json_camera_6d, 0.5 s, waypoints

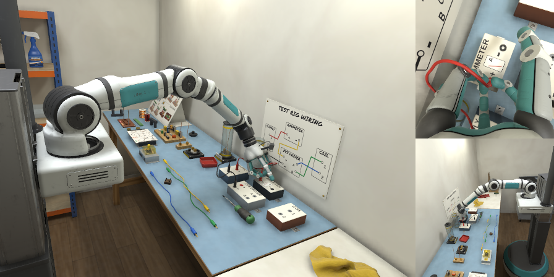R 249 165 1282, 40 92 3, -91 38 17, 3, tips 0 -2 131, 89 -29 145, 15 11 129, -6 5 131, -88 -29 145. Base. Camera 665, 7 -93 -36
{"arm": {"position": [0.249, 0.165, 1.282], "rotation": [-0.144, 0.099, -0.985, -0.907, 0.384, 0.171], "gripper": 0.003, "thumb": [0.000, -0.002, 0.131], "index": [0.089, -0.029, 0.145], "middle": [0.015, 0.011, 0.129], "ring": [-0.006, 0.005, 0.131], "little": [-0.088, -0.029, 0.145]}, "base": [0.000, 0.000, 0.000]}

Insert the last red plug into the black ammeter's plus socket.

{"arm": {"position": [0.247, 0.170, 1.279], "rotation": [-0.151, 0.093, -0.984, -0.904, 0.391, 0.176], "gripper": 0.006, "thumb": [0.000, 0.019, 0.107], "index": [0.089, -0.029, 0.145], "middle": [0.000, 0.000, 0.116], "ring": [0.009, -0.012, 0.111], "little": [-0.089, -0.029, 0.145]}, "base": [0.000, 0.000, 0.000]}
